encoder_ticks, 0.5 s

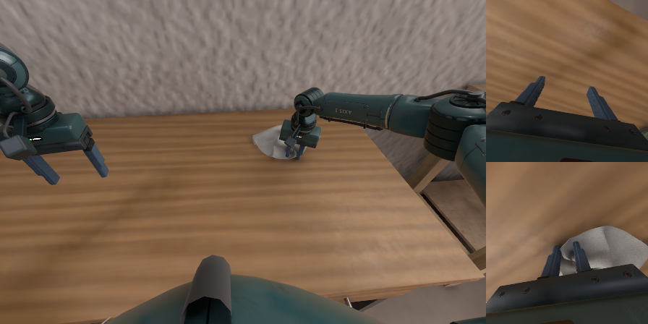R joints 85 30 -106 60 -88 66 -122, 610 -240 815, 12 0 -99, 43 90 5, 25. L joints 82 60 -70 108 -90 103 -126, 431 283 983, 0 0 -100, -9 100 0, 81. Torso joints 367. Base. Head -7 45. Camera 110 -10 1297, 71 -8 -70, -12 -99 0
3018,2386,837,2734,1044,2796,655,25,2976,2727,1248,3282,1024,3224,609,81,367,0,0,2048,1970,2557

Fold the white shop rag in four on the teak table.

3012,2383,837,2728,1043,2790,652,32,2977,2725,1248,3282,1024,3225,610,81,367,0,0,2048,1970,2557
